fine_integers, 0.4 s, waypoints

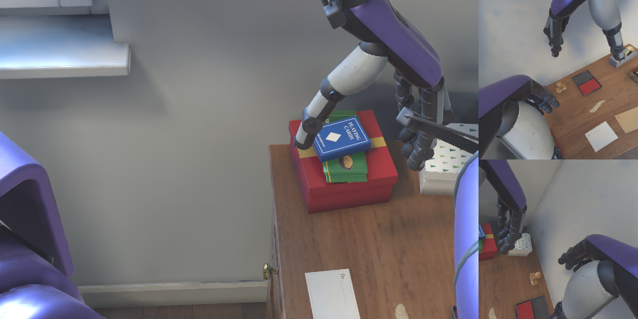R 648 -648 296, 0 1 -100, 100 0 0, 168, tips 26 -19 216, 37 183 218, 7 183 219, -22 184 213, -49 181 180. L 646 -410 266, -34 4 -94, -68 68 27, 150, tips 27 6 218, 37 -170 219, 7 -170 219, -22 -171 213, -48 -166 187. Camera -40 -789 1157, 47 43 -77, 68 -74 0
64790,-64752,29648,-22162,-22181,-27,16800,2630,-1874,21612,3681,18251,21826,699,18319,21924,-2188,18396,21276,-4907,18081,17998,64644,-40950,26571,11235,-25958,-2487,14962,2664,593,21763,3668,-17018,21942,700,-16959,21920,-2178,-17102,21279,-4761,-16616,18719

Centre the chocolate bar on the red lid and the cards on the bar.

done
